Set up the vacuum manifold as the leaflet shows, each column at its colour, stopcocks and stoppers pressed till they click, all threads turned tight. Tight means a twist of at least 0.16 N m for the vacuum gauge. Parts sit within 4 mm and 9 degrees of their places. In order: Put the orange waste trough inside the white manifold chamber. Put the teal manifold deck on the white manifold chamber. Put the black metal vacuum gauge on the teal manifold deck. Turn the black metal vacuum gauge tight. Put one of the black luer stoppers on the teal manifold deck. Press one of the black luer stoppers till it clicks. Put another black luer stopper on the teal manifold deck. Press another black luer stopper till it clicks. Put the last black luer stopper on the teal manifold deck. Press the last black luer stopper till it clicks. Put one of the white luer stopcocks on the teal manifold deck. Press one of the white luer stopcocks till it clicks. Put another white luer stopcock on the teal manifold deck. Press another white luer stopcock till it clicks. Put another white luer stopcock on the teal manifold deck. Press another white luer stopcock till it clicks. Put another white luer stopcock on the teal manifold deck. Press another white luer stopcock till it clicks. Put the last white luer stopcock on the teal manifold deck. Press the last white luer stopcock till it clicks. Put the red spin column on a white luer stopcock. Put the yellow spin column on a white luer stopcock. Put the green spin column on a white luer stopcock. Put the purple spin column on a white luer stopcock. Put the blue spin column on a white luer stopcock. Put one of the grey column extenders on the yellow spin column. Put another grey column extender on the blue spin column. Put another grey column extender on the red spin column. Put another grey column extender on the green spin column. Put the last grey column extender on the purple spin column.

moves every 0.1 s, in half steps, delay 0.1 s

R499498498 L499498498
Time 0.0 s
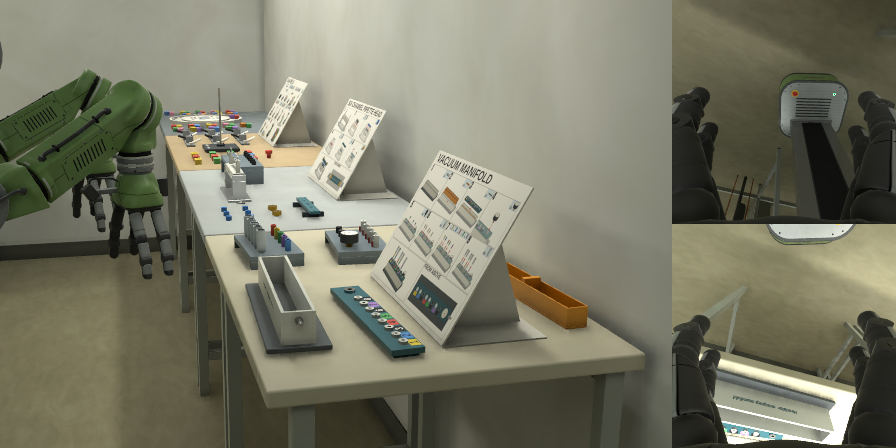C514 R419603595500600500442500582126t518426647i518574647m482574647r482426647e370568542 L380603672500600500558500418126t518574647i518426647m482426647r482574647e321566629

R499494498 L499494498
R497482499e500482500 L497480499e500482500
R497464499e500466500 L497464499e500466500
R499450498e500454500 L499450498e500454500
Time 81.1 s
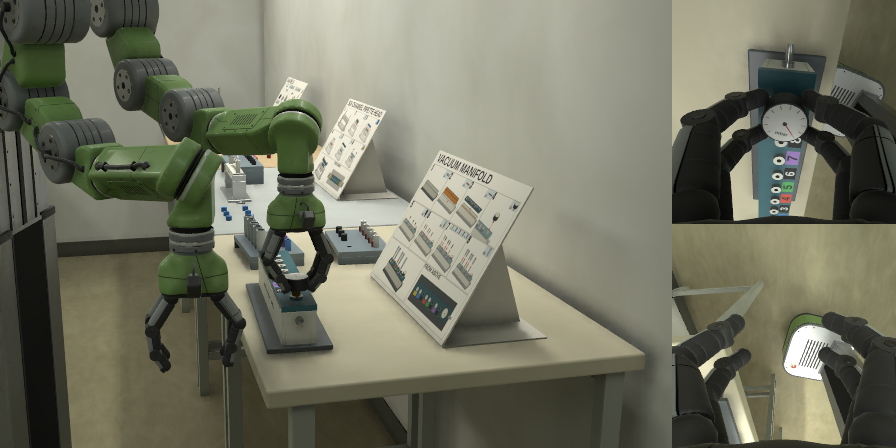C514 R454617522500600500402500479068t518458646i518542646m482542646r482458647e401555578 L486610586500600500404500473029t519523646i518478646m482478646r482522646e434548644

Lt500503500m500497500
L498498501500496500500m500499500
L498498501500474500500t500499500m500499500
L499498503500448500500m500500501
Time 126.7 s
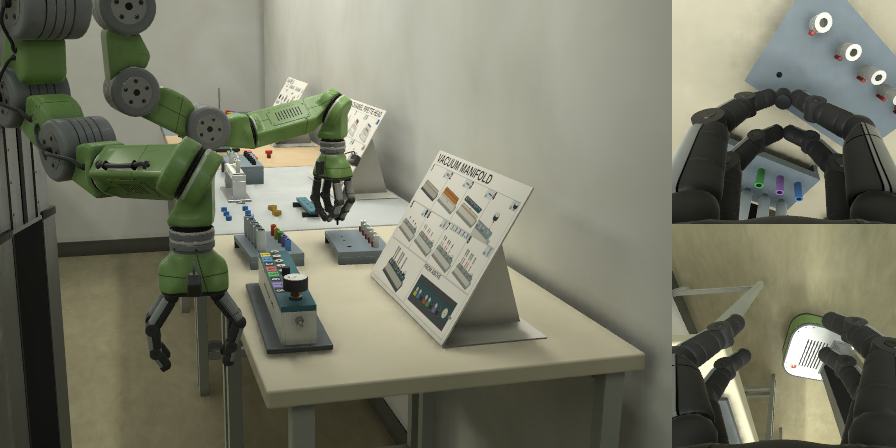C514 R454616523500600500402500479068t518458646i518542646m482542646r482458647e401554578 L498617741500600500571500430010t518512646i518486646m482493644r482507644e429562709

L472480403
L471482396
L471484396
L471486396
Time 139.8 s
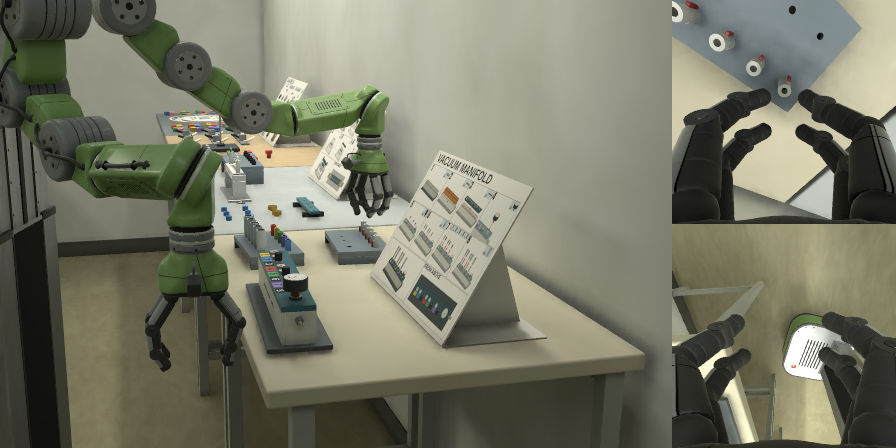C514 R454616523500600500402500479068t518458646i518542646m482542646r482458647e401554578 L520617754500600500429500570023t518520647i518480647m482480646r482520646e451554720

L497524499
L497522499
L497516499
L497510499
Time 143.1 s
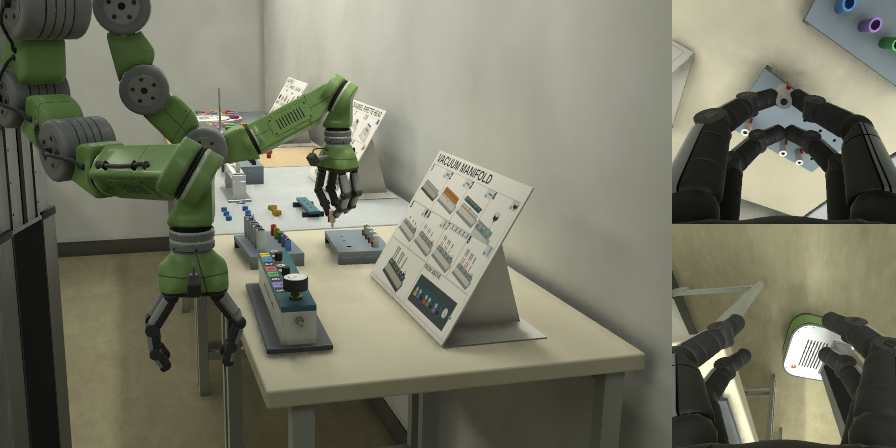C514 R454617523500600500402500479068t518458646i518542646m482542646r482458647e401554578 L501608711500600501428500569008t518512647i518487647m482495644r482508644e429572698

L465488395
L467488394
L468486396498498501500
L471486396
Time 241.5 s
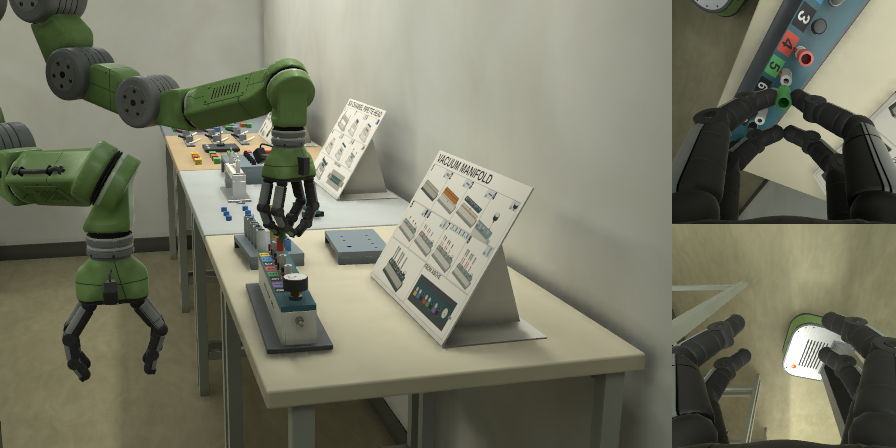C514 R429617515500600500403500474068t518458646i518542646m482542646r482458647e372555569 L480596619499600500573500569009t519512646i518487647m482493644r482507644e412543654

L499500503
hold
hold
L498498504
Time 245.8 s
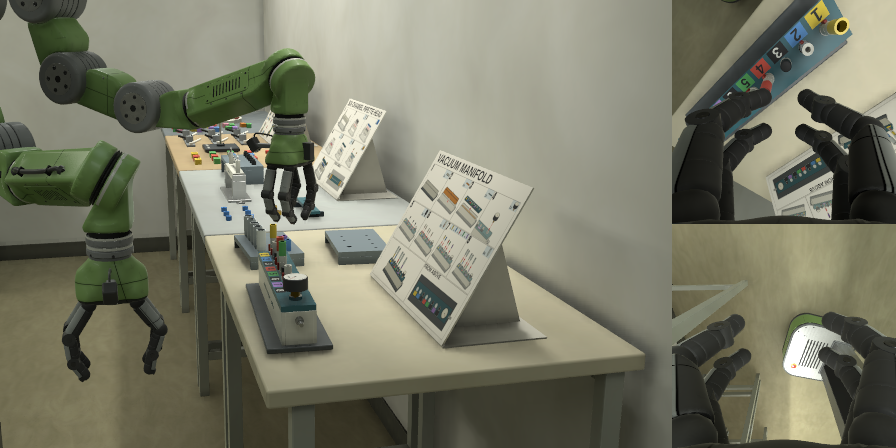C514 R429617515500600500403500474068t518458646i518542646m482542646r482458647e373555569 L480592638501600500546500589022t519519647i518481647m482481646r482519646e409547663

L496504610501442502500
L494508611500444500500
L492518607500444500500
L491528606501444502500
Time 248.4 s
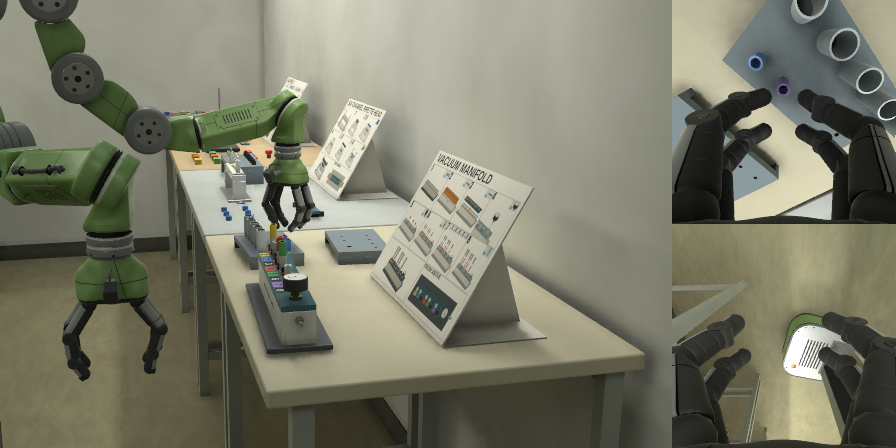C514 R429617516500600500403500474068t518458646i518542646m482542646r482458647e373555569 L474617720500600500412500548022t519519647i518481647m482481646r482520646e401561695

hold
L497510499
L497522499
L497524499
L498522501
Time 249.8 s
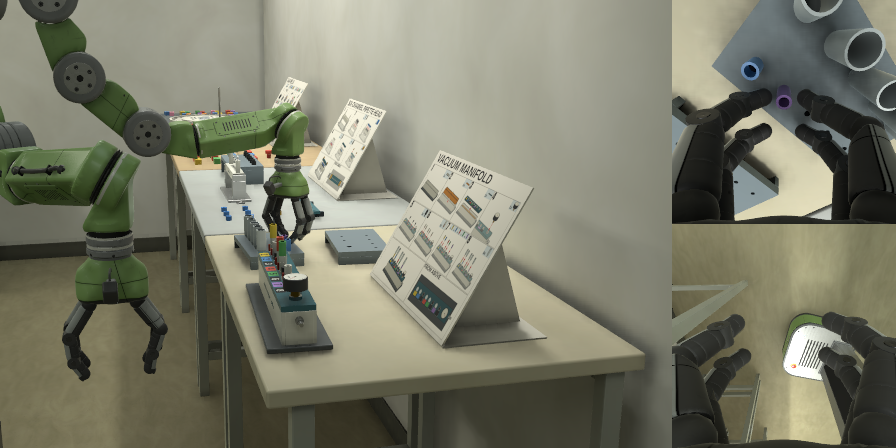C514 R429617516500600500403500474068t518458646i518542646m482542646r482458647e373555569 L474624720500600500412500548020t519518647i518482647m482481646r482519646e400563695

Lt500495500i500506500m500505500r500495500
Lt500495500i500505500m500505500r500495500
Lt500498500i500501499m500505500r500495500
Lt500498499i500505498m500503499r500497499
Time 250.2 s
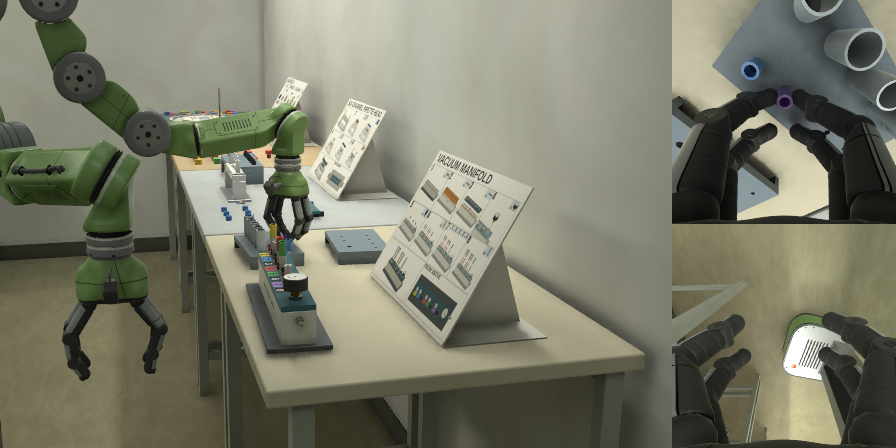C514 R429617516500600500403500474068t518458646i518542646m482542646r482458647e373555569 L474624720500600500412500548010t519513647i518487648m482487647r482513647e400563695

Lt500495497i500511495m500507497r500493497
L498498501t500494497
L498492501t500492497i500511496m500506497r500494497
L498484501
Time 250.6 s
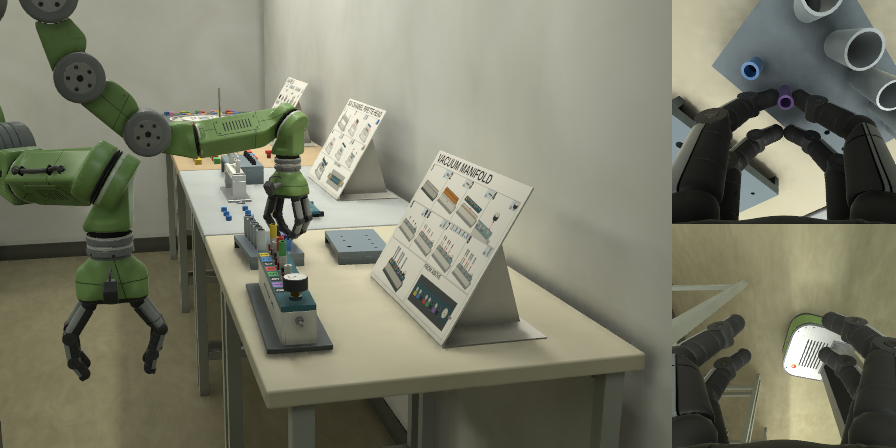C514 R429617516500600500403500474068t518458646i518542646m482542646r482458647e373555569 L474624720500600500412500548009t519513646i518488646m482493644r482507644e400563695

L497478499m500503499r500497499
L498470497
L500454488500506500500
L502442473500512500500
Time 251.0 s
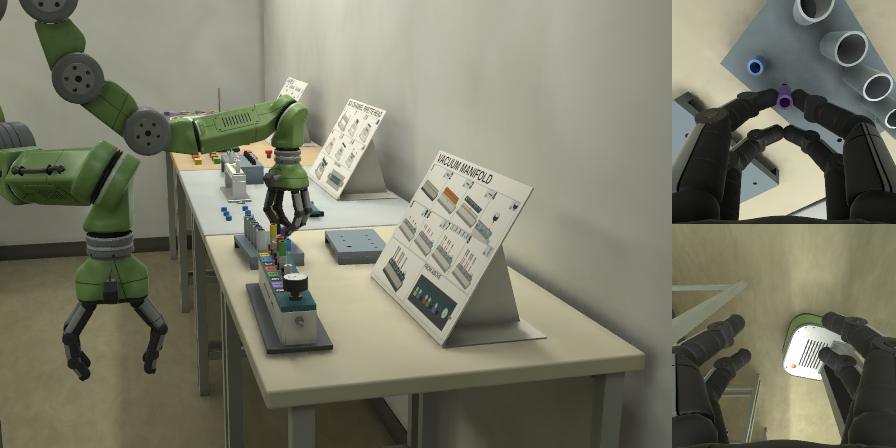C514 R429617516500600500403500474068t518458646i518542646m482542646r482458647e373555569 L474619719500600500413500548009t519513646i518488647m482493644r482507644e400562695

L505444446500522500500
L508450423500532500500
L510460408500538500500
L511470401500542500500
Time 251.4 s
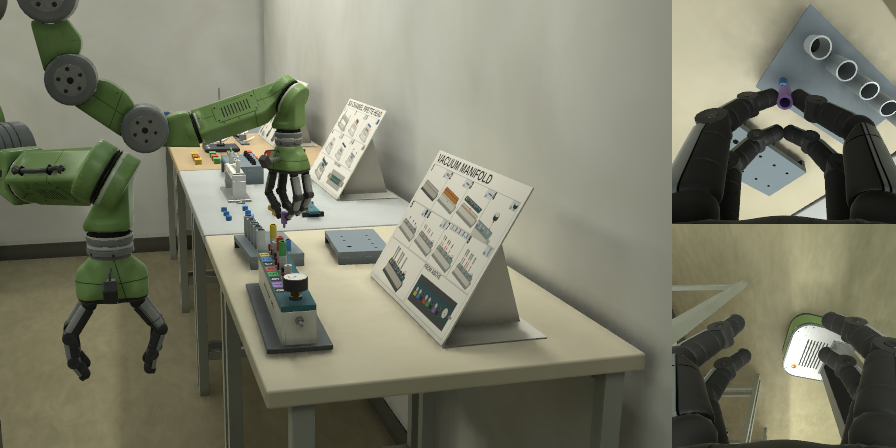C514 R429617516500600500403500474068t518458646i518542646m482542646r482458647e373555569 L475607706501600500423500564009t519513646i518488647m482493644r482507644e401560691

L509474399498544501500
L509474399498542501500
L508472400500542500500
L508472400500542500500
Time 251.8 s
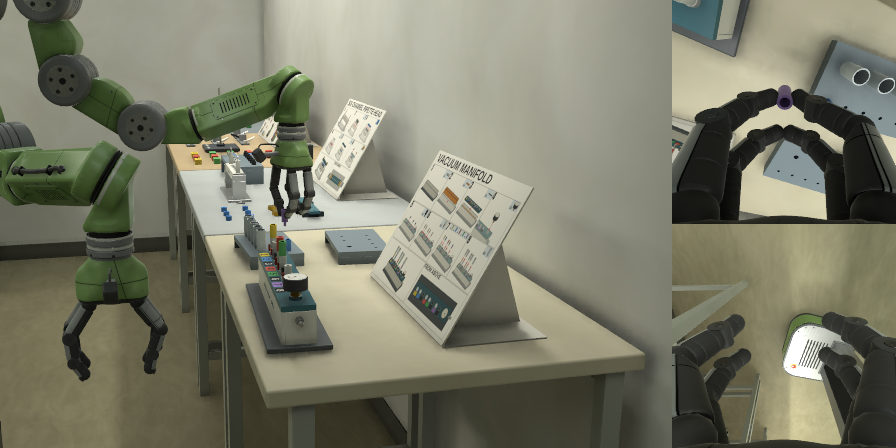C514 R429617516500600500403500474068t518458646i518542646m482542646r482458647e373555569 L478602684500600500447500585009t519513646i518488647m482493644r482507644e403558683

L508474400498542501500
L508472400498542501500
L506474401498542501500
L508472400497542499500
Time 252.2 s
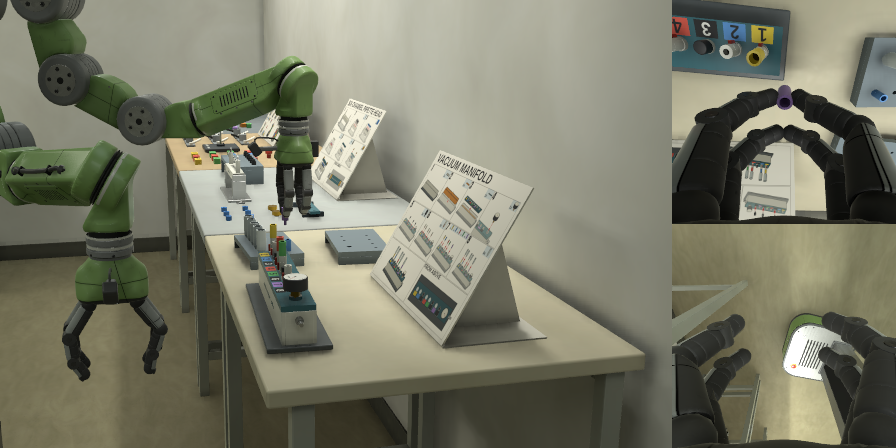C514 R429617515500600500403500474068t518458646i518542646m482542646r482458647e373555569 L480596662499600501477499597009t519513646i518488647m482493644r482507644e406554675

L506472401499542498500
L504472402499542498500
L503474400497542499500
L505476399498542501500
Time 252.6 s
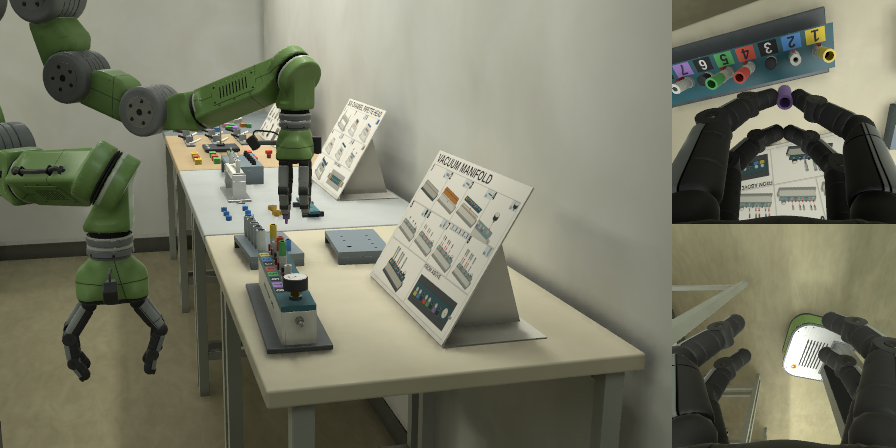C514 R429617515500600500403500474068t518458646i518542646m482542646r482458647e373555569 L482590640500600500508500600009t519513646i518488647m482493644r482507644e411548665

L503484400500542500500
L502494398499542498500
L502506401497542499500
L501514408497538499500
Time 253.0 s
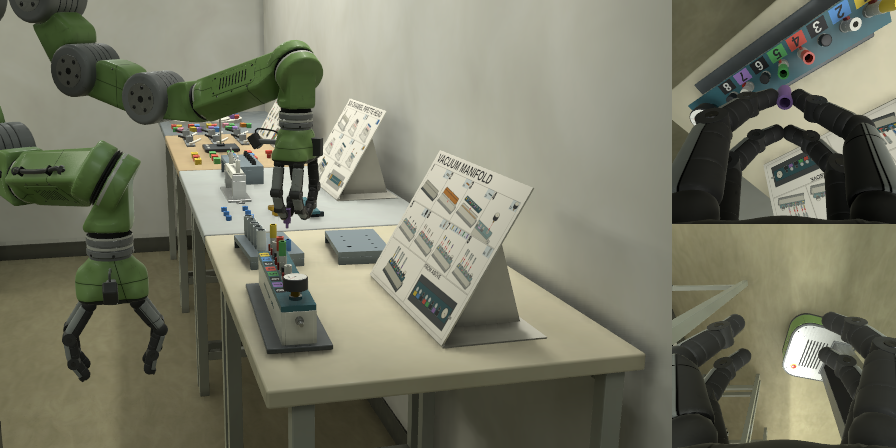C514 R429617515500600500403500474068t518458646i518542646m482542646r482458647e373555569 L484588617499600501539499592009t519513646i518488647m482493644r482507644e416541653

L501526432497528499500
L499534456499518498500
L499528482499510498500
L499518498
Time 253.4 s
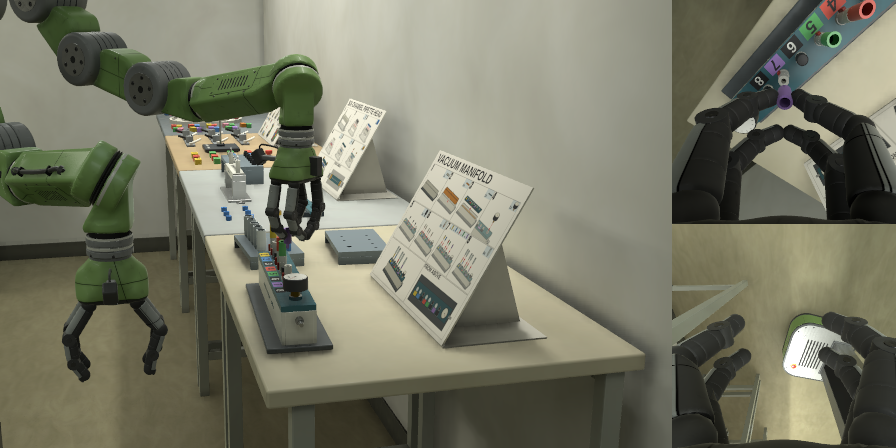C514 R429617515500600500403500474068t518458646i518542646m482542646r482458647e372555569 L484594603499600501556500583009t519513646i518488647m482493644r482507644e419536644

L499508505
L496504505
L498502504
hold
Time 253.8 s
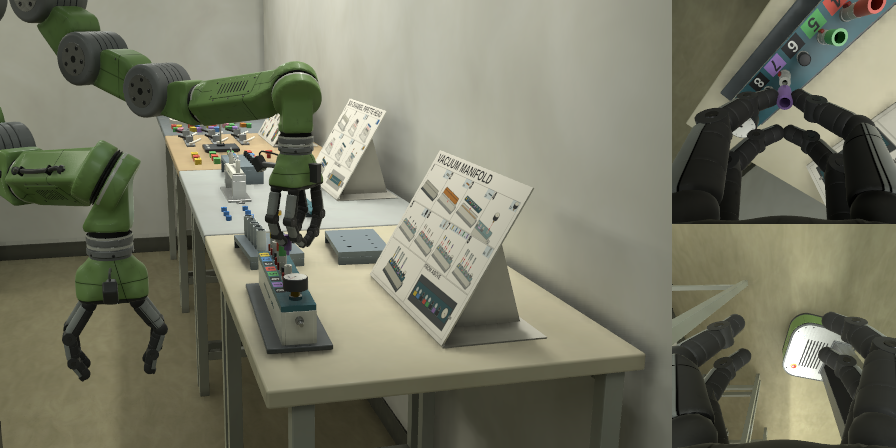C514 R429617516500600500403500474068t518458646i518542646m482542646r482458647e372555569 L485596604500600500557500582009t519513646i518488647m482493644r482507644e419536644

hold
hold
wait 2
L496496505
hold
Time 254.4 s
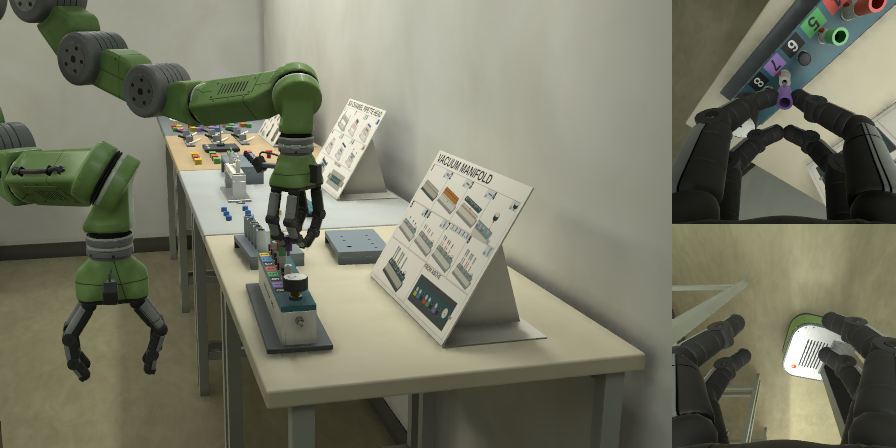C514 R429617515500600500403500474068t518458646i518542646m482542646r482458647e372555569 L485597604500600500557500582009t519513646i518488647m482493644r482507644e419537644

hold
hold
L498508504
L497516502
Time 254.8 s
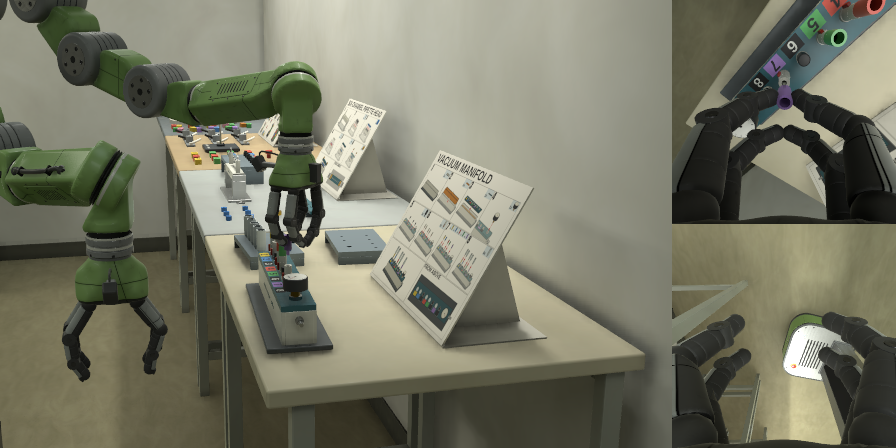C514 R429617515500600500403500474068t518458646i518542646m482542646r482458647e372555569 L485597604500600500557500582009t519513646i518488647m482493644r482507644e419537644

L497518502
L497514502
L498512504
L497510502
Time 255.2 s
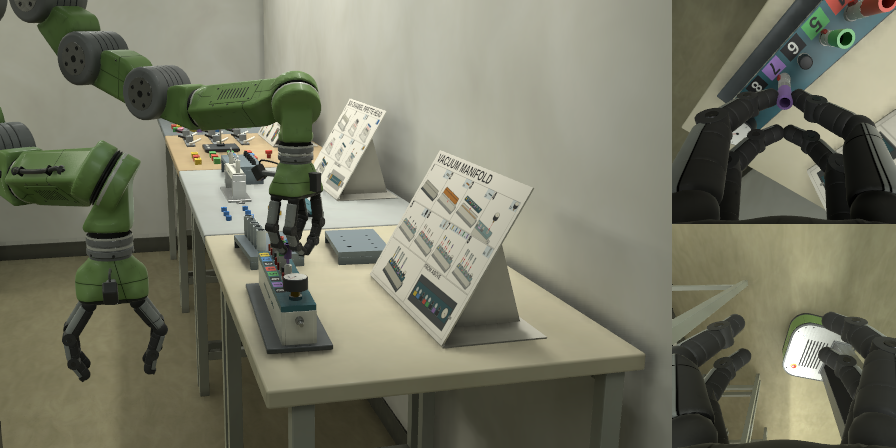C514 R429617515500600500403500474068t518458646i518542646m482542646r482458647e372555569 L484601604499600500557500582009t519513646i518488647m482493644r482507644e419538644

L498510504
L498510504
L497506502
L497502502
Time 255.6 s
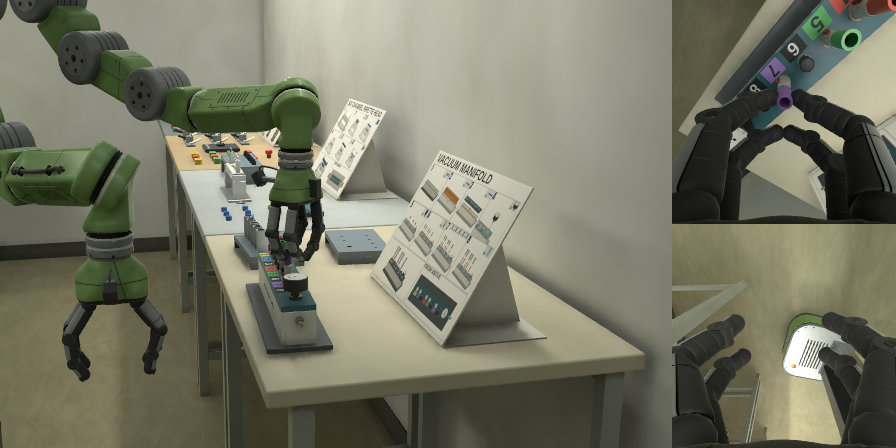C514 R429617515500600500403500474068t518458646i518542646m482542646r482458647e372555569 L484603604500600500557500582009t519513646i518488647m482493644r482507644e419538644

hold
hold
Lt500495498i500508497m500502499r500498499
Lt500498500i500503500m500501500r500499500
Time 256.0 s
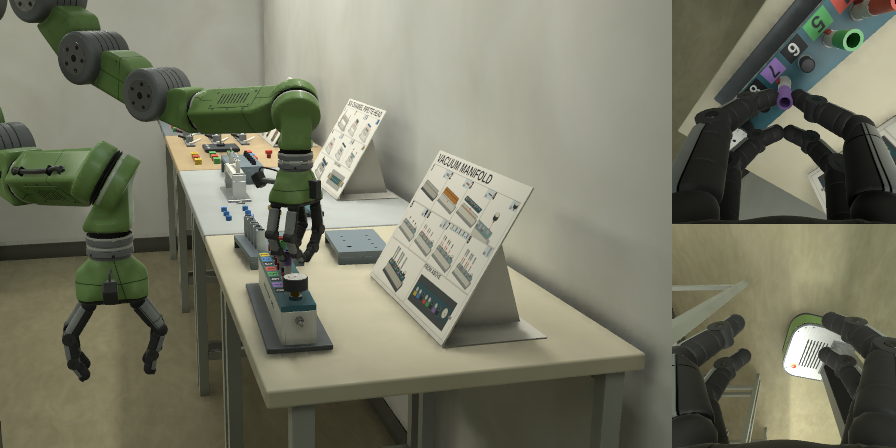C514 R429617515500600500403500474068t518458646i518542646m482542646r482458647e372555569 L484603604500600500557500582009t519513646i518488647m482493644r482507644e418538644

Lt500501500i500499500m500499500r500501500
Lt500501500i500499500m500498500r500502500
Lt500502500i500498500m500498500r500502500
Lt500502500i500498500m500497500r500503500
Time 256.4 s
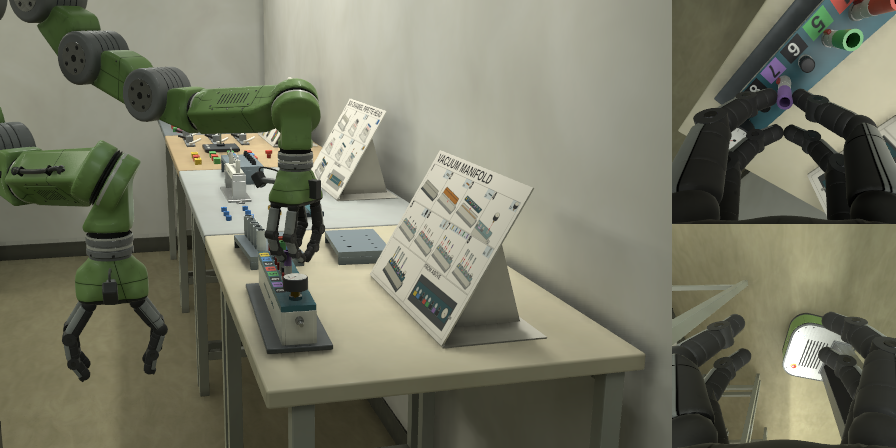C514 R429617515500600500403500474068t518458646i518542646m482542646r482458647e372555569 L484603604500600500557500582012t519514647i518486647m482492644r482508644e419538644

Lt500505500i500494500m500493501r500507501
Li500495499m500492501r500508501
Lm500492502r500508502
hold
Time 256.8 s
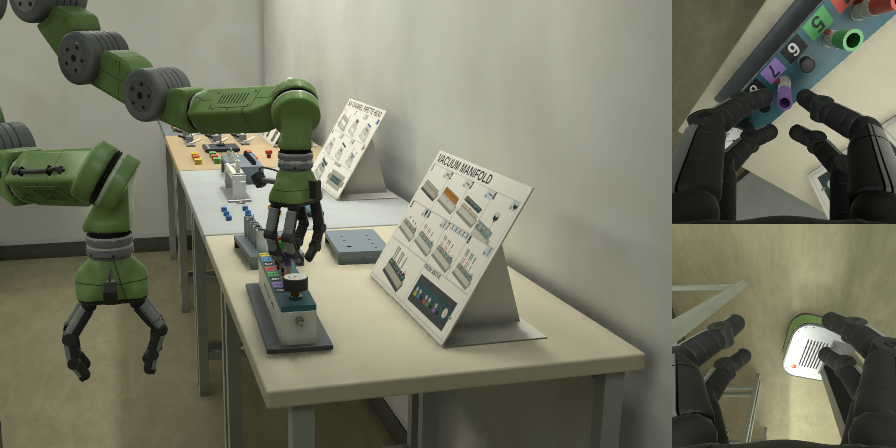C514 R429617515500600500403500474068t518458646i518542646m482542646r482458647e372555569 L484603604500600500557500582021t519519647i518482647m482485645r482515645e418538644

L497496502m500497501r500503501
L497490502m500498500r500502500
L498482504
L498472504m500499500r500501500
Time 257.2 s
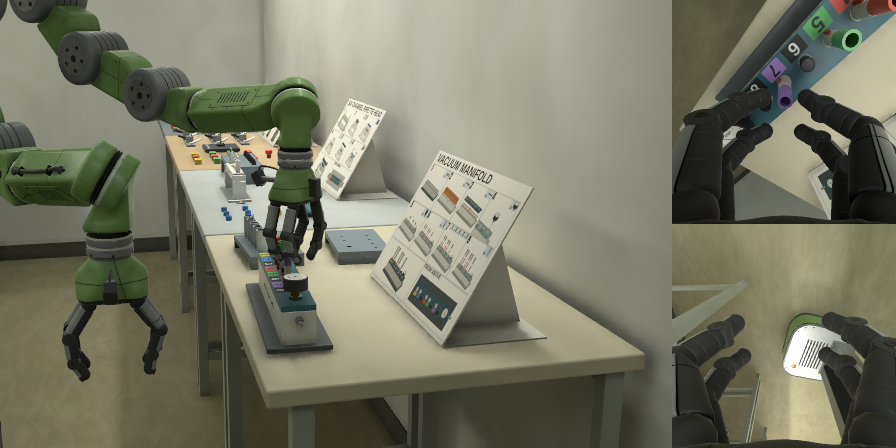C514 R429617515500600500403500474068t518458646i518542646m482542646r482458647e372555569 L484602604500600500557500582023t519519647i518481646m482481646r482519646e418538644

L499464505
L495460524
L495460550
L493472579500502500500
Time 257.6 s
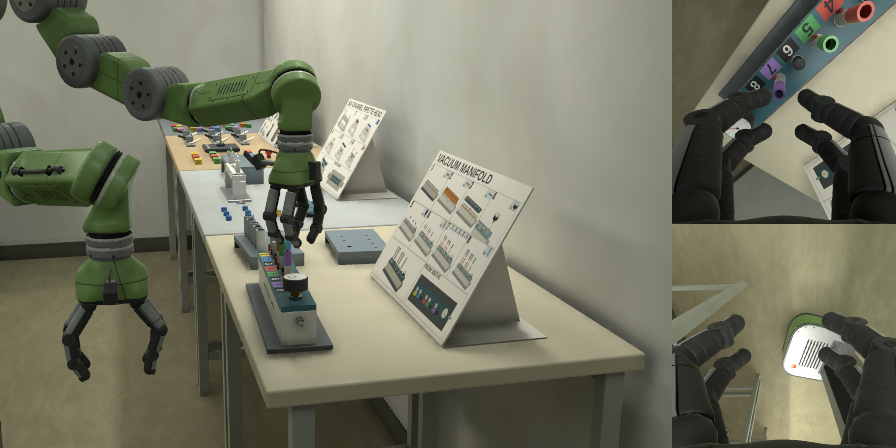C514 R429617515500600500403500474068t518458646i518542646m482542646r482458647e372555569 L484595607500600500557500582023t519519647i518481646m482481646r482519646e418538646

L492488600
L490498613500502500500
L492500615
L490500613501504502500
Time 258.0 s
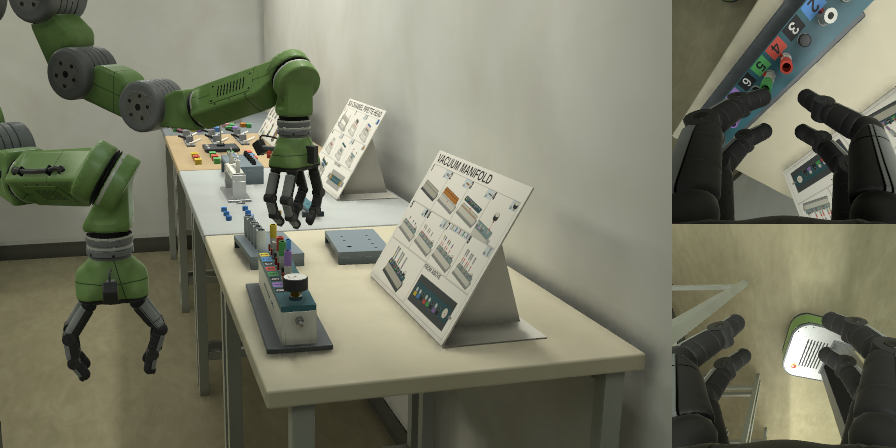C514 R429617516500600500403500474068t518458646i518542646m482542646r482458647e372555569 L483592628501600499558500582023t519519647i518481646m482481646r482519646e413545657

Re502502499 L492502612e482506552
L492504612
L490506613501502502500
L491518610
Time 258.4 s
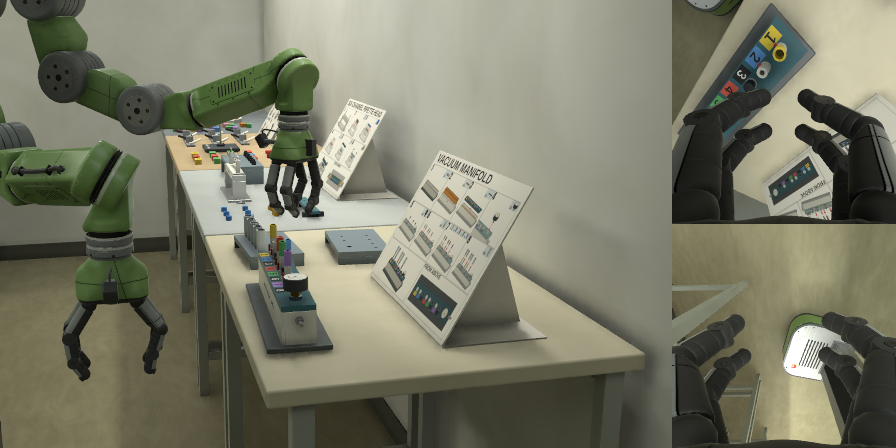C514 R429617515500600500403500474068t518458646i518542646m482542646r482458647e373555569 L481593652500600499559500581023t519519647i518481646m482481646r482519646e408548668

L492528607502502499500
L493536605502502499500
L493538605
L492540603500502500500
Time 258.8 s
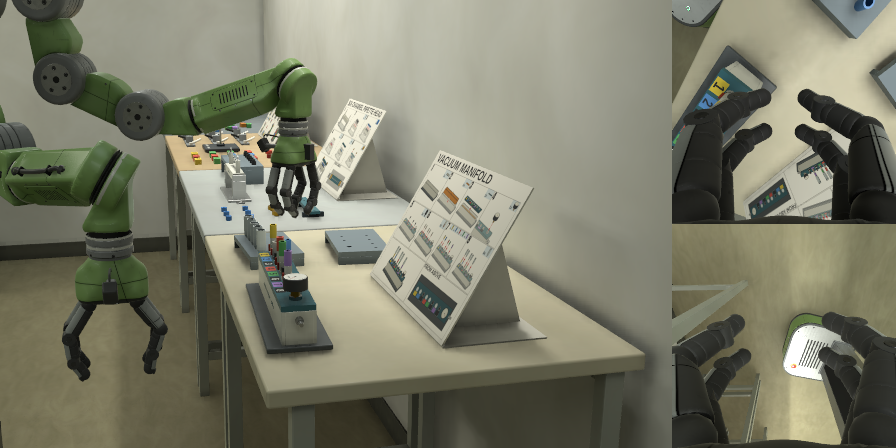C514 R429617516500600500403500474068t518458646i518542646m482542646r482458647e373555569 L480599675500600499561500580023t519519647i518481646m482481646r482519646e404552678

L492538603
L492538600502502499500
L493540593
L494542571500502500500
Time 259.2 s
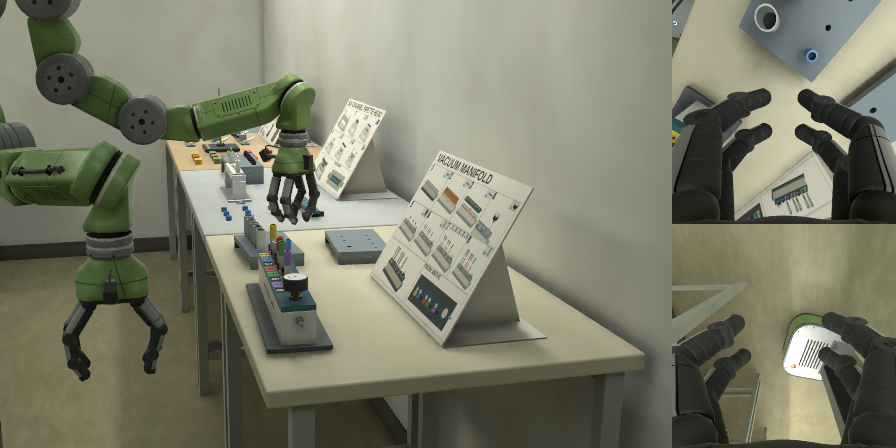C514 R429617516500600500403500474068t518458646i518542646m482542646r482458647e373555569 L478608696500600499562501579023t519519647i518481646m482481646r482519646e402555686

L495544547
L496536521
L499522505
L497508499502500499500
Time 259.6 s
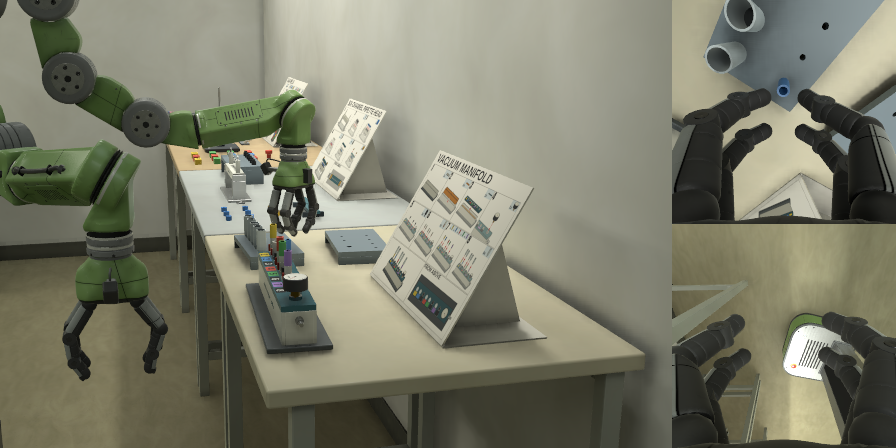C514 R429617516500600500403500474068t518458646i518542646m482542646r482458647e373555569 L478617705500600499562501578023t519519647i518481646m482481646r482519646e402557690

hold
L497498499
hold
hold
hold
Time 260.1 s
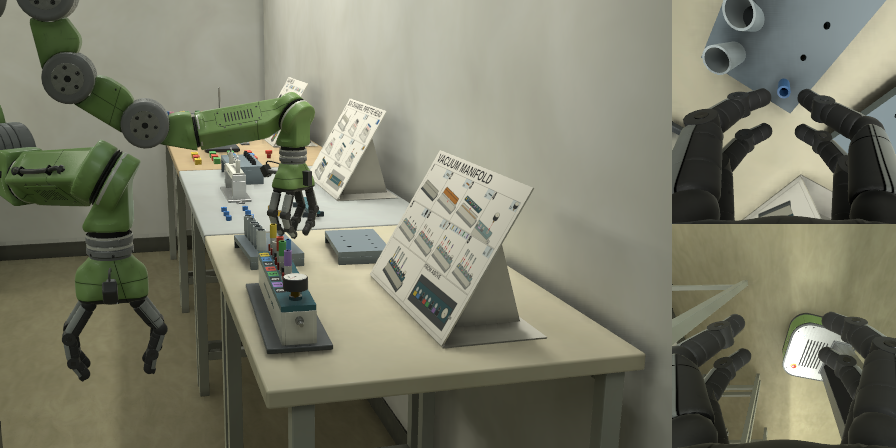C514 R429617516500600500403500474068t518458646i518542646m482542646r482458647e373555569 L477617705500600500562500578023t519519647i518481646m482481646r482519646e402557690

hold
L499500498
hold
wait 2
L498510501
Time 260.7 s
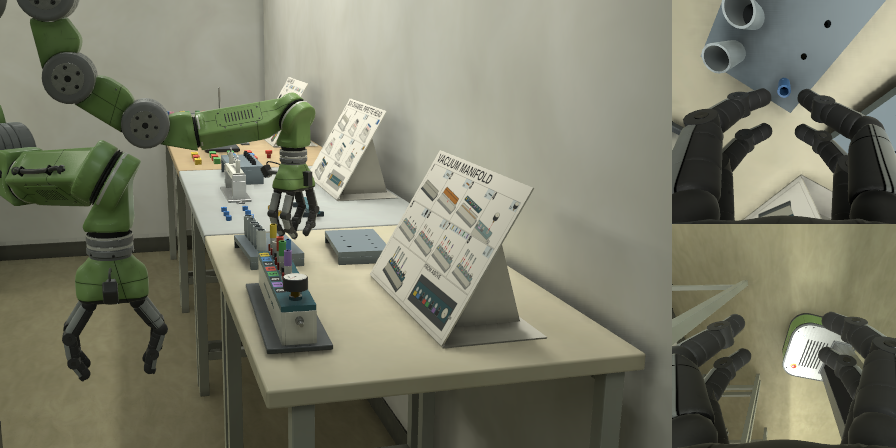C514 R429617516500600500403500474068t518458646i518542646m482542646r482458647e373555569 L478618704500600500562500578023t519519647i518481646m482481646r482519646e402557690

L497520499
L497524499
L499524498
L498518501
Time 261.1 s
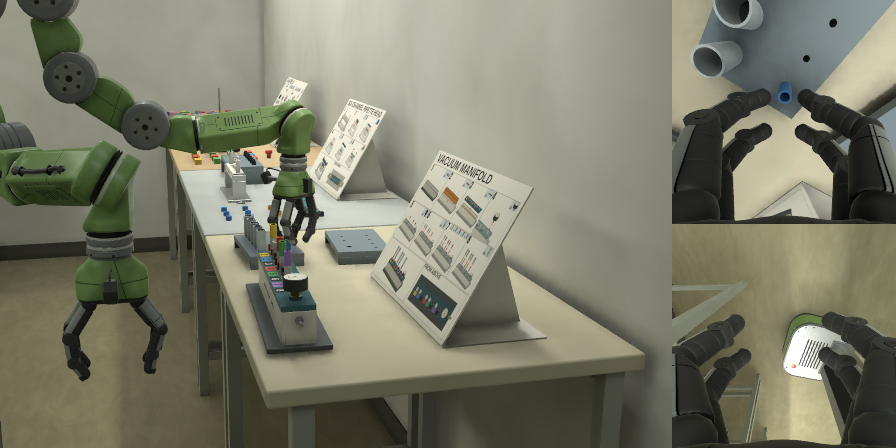C514 R429617516500600500403500474068t518458646i518542646m482542646r482458647e373555569 L478622704500600500562501578023t519519647i518481646m482481646r482519646e402558690

L498512501
L498506501
hold
hold
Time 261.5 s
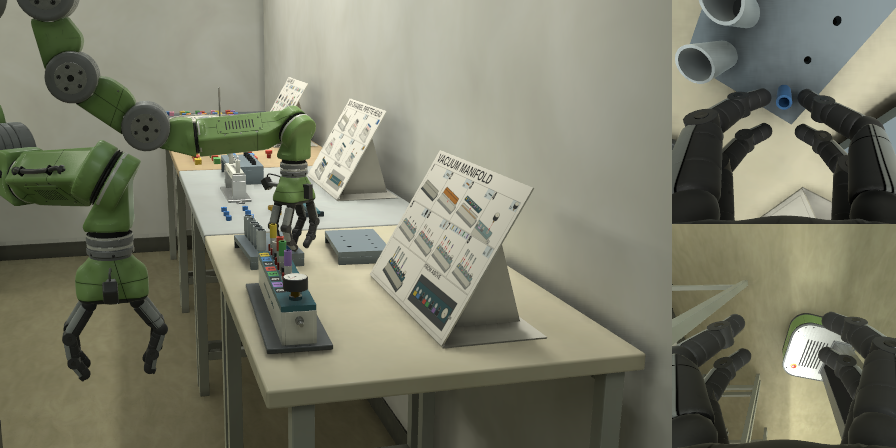C514 R429617516500600500403500474068t518458646i518542646m482542646r482458647e373555569 L478624704500600500562500578023t519519647i518481646m482481646r482519646e402559690

hold
Lt500494500i500504500m500504500r500496500
hold
Lt500494500i500504500m500504500r500496500
Lt500495500i500504500m500504500r500496500
Li500504500m500504500r500496500
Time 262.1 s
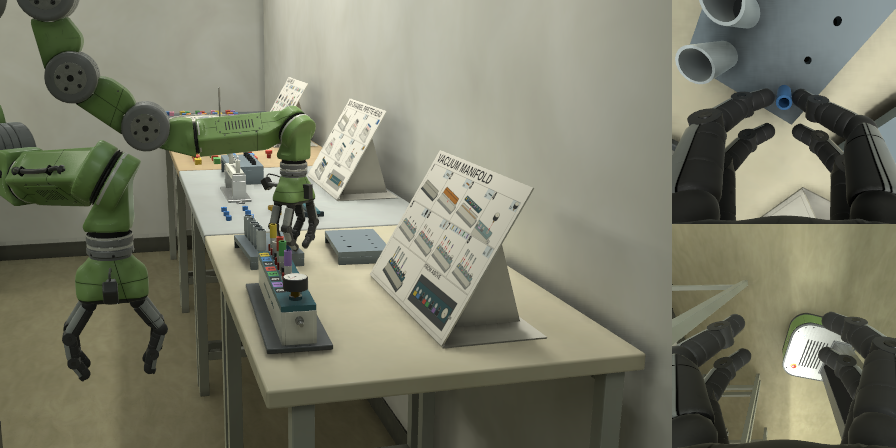C514 R429617516500600500403500474068t518458646i518542646m482542646r482458647e373555569 L478624704500600500562500578014t519514647i518484646m482484646r482516646e402559690

Lt500499499i500505500m500504500r500496500
Lt500497499i500503499m500502499r500498499
Lt500493497i500508497m500506497r500494497
Lt500492497i500508496m500507497r500493497
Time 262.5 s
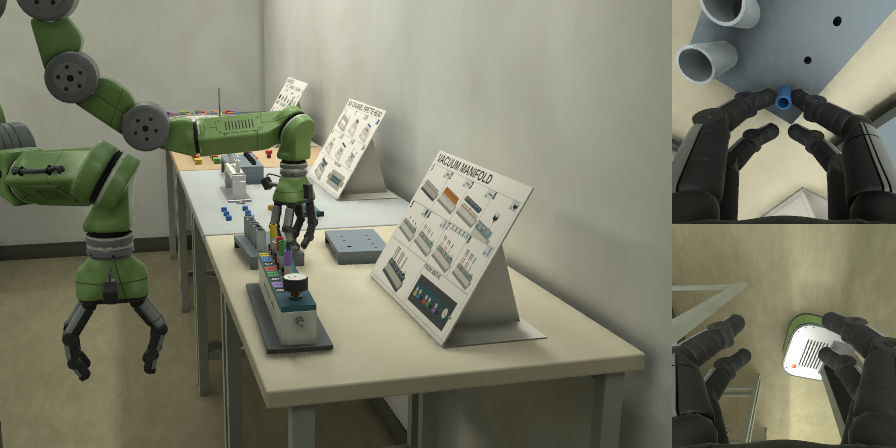C514 R429617516500600500403500474068t518458646i518542646m482542646r482458647e373555569 L478624704500600500562500578011t519513647i518486647m482488646r482512646e402559690

Lt500492497i500509496
L498496501
L498490501
L497480499
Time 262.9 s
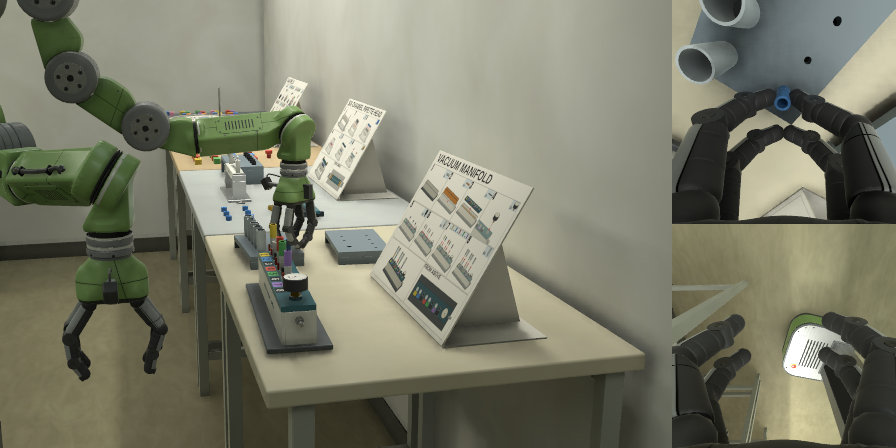C514 R429617516500600500403500474068t518458646i518542646m482542646r482458647e373555569 L478624704500600500562500578009t519511647i518486646m482493644r482507644e402559690

L497472499
L502464492500502500500
L512452477500504500500
L521448450500510500500
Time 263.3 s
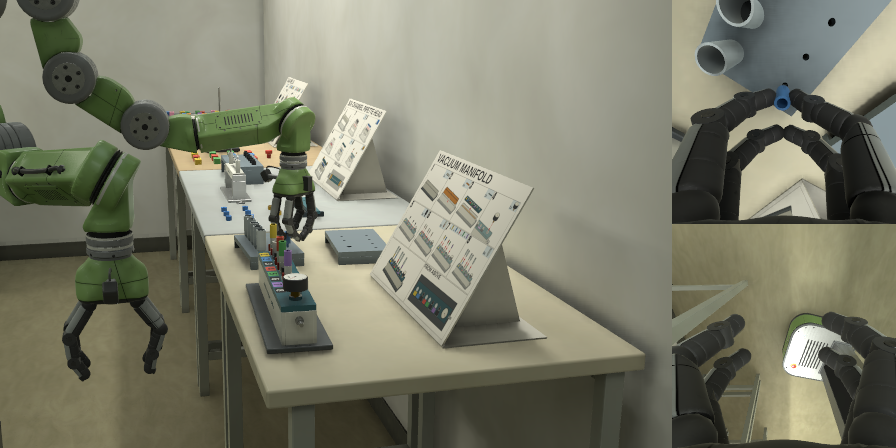C514 R429617516500600500403500474068t518458646i518542646m482542646r482458647e373555569 L478619704500600500563500578009t519511647i518486646m482493644r482507644e402558689

L530452426500514500500
L531458407500518500500
L522458401500520500500
L512458400500520500500
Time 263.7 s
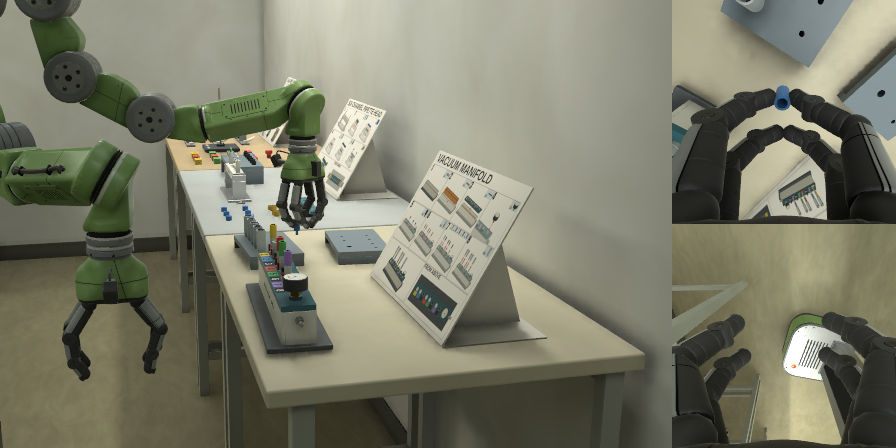C514 R429617516500600500403500474068t518458646i518542646m482542646r482458647e373555569 L484609689500600500570500571009t519511647i518486646m482493644r482507644e407553684

L498458399498520501500
L487456401498520501500
L477458402500520500500
L467460406500518500500
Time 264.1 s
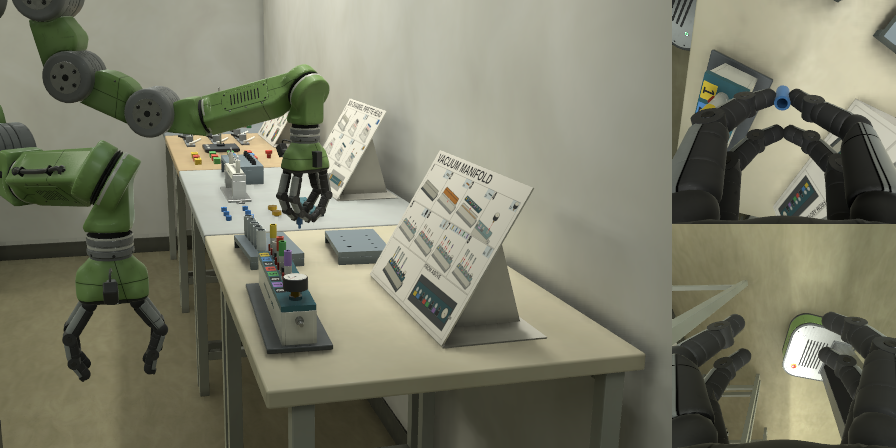C514 R429617515500600500403500474068t518458646i518542646m482542646r482458647e373555569 L485600667500600500580500560009t519511647i518486646m482493644r482507644e409550675

L458464411498518501500
L457480423498516501500
L462504444498512501500
L473516467498508501500
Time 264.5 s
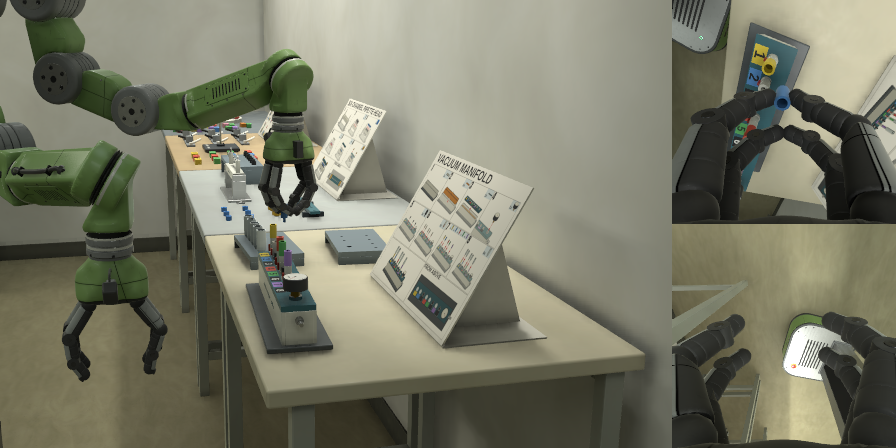C514 R429617515500600500403500474068t518458646i518542646m482542646r482458647e373555569 L478593647500600501587500549009t519511647i518486646m482493644r482507644e405548668

L488514488
L497510499
L499506503
L497504502
